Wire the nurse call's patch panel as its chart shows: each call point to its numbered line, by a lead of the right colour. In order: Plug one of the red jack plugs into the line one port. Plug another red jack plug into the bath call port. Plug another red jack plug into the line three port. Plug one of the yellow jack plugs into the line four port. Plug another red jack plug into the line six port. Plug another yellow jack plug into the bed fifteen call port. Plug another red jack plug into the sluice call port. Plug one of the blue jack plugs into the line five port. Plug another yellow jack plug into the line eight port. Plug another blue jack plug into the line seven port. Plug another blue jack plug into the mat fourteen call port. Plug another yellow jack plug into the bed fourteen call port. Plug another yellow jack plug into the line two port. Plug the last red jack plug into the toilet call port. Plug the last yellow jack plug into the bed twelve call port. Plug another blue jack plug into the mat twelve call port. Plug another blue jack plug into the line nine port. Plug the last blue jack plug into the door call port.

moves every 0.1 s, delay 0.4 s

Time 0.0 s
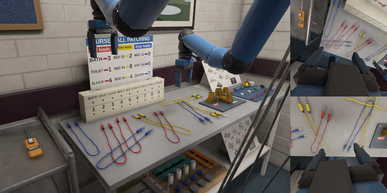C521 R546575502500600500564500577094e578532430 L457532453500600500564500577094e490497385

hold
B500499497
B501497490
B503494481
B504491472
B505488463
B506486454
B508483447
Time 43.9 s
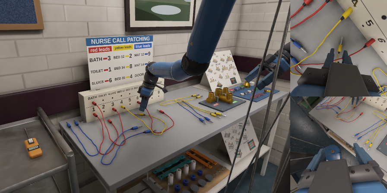C521 R606559451432573503505500600094e667537375 L493613505477597507527500596029e542533433

L501509501
L501506501500500500471
L500503500
hold
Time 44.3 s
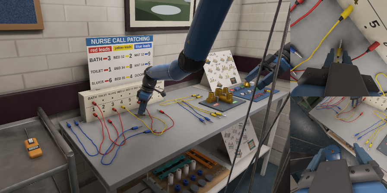C521 R606559451432573503505500600094e667537375 L491619507477597507528500596029e539532437

hold
hold
hold
L501499500
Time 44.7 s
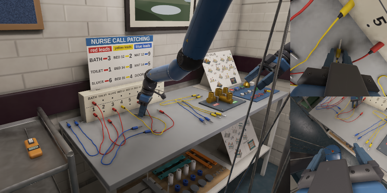C521 R606559451432573503505500600094e667537375 L491622507477597507528500596029e539531439

L500492500
L500485500500501500500
L501476504500507500500
L501470509500515500500
L503467516500526499500
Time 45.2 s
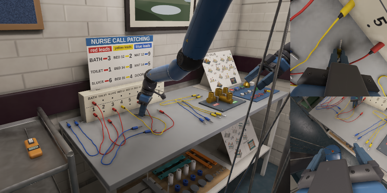C521 R606559451432573503505500600094e667537375 L491622507477597506528500596013e539531439

L504467523500533500500
L504472526500531500500
L504479524500524500500
L502485519500515500500
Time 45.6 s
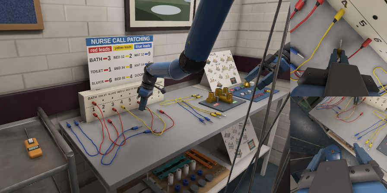C521 R606559451432573503505500600094e667537375 L492612509478597509539500592013e540532436

L501490513500507500500
L501495507
hold
hold
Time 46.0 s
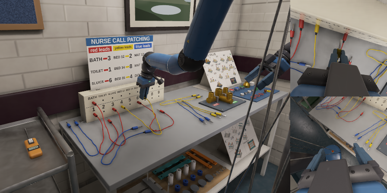C521 R606559451432573503505500600094e667537375 L494600519484597518575500566013e539531438

hold
L499500501
L497500503
L495500505
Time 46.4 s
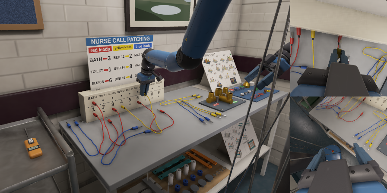C521 R606559451432573503505500600094e667537375 L494597523485597519579500562013e538530441

L495500506
L495500507
L494499507
L493499508
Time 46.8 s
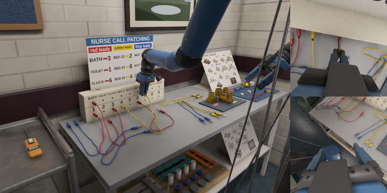C521 R606559451432573503505500600094e667537375 L493597524485597519579500562013e538529442

L492499510
L490500512
L490500512
L490500513
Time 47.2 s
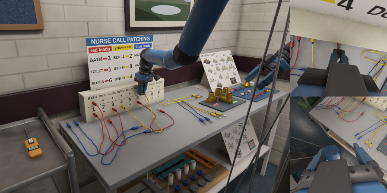C521 R606559451432573503505500600094e667537375 L491597527485597519579500562013e536527445

L490500513
L492500509
hold
hold
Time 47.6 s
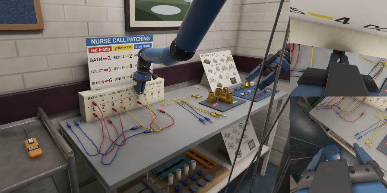C521 R606559450432573504505500600094e667537375 L488597530486597518579500562013e533524450

hold
L497500503
L500500499501500501514
L501500498
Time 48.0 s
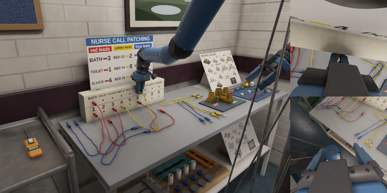C521 R606559450432573504505500600094e667537375 L487597531486597518579500562013e531522453

hold
hold
hold
hold
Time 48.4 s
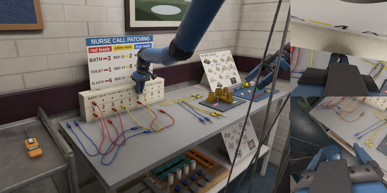C521 R606559451432573503505500600094e667537375 L487597531486597518579500562013e532523451

L501499499
L504496496
L507491492
L510486488
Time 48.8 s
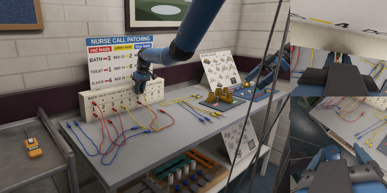C521 R606559451432573503505500600094e667537375 L488597530485597518579500562027e533524451

L513484487500500500503
L522490488
L533499489
L545506487
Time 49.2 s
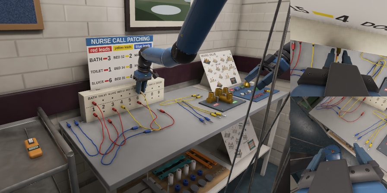C521 R606559451432573503505500600094e667537375 L490595528485597518579500562027e534526448

L553510485
L549519485
L539528487
L525535492
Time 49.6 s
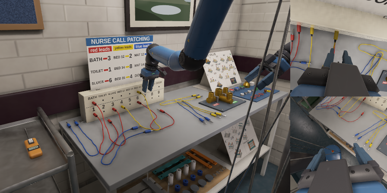C521 R606559451432573503505500600094e667537375 L501592523485597519579500562030e541531440

L512536497
L505528499
L501517500
L500507500
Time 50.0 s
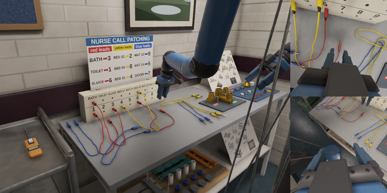C521 R606559451432573503505500600094e667537375 L521601517485597518579501562030e549535430

hold
hold
hold
L499503501
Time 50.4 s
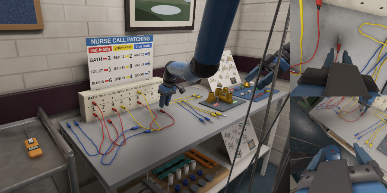C521 R606559451432573503505500600094e667537375 L523612516485597518579500562030e550535430

L498508502500499500500
L497513504501498500500
L496517504501497500500
L497516503
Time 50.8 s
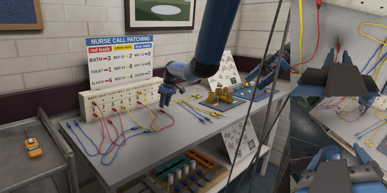C521 R606559451432573503505500600094e667537375 L523612516485597518579500562030e550535430

L498512502
L499508501
L500505500500500500470
hold
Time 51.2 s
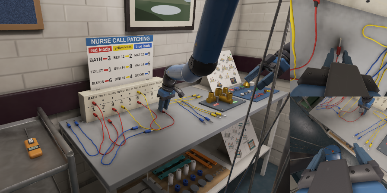C521 R606559451432573503505500600094e667537375 L521619518485597518577500564030e549534433

hold
hold
L500500501
hold
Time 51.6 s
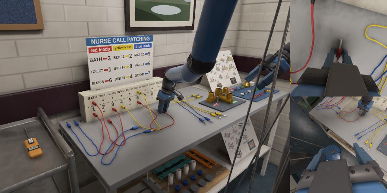C521 R606559451432573503505500600094e667537375 L521622518485597518577500564030e548533436

L500499500
L500493500
L500483500
L500467499
L498454498
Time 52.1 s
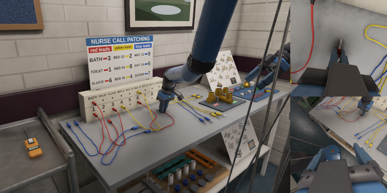C521 R606559451432573503505500600094e667537375 L521622518485597519577500564013e548533436

L493450494500501500500
L486454489
L474469481499501500500
L462485472
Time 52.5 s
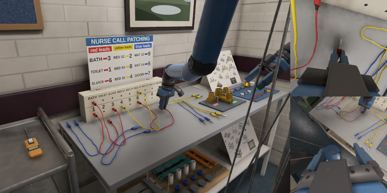C521 R606559451432573503505500600094e667537375 L521614518485597519577500564013e549534433

L453493464500501500500
L447495461500501500500
L442495463
L439494470
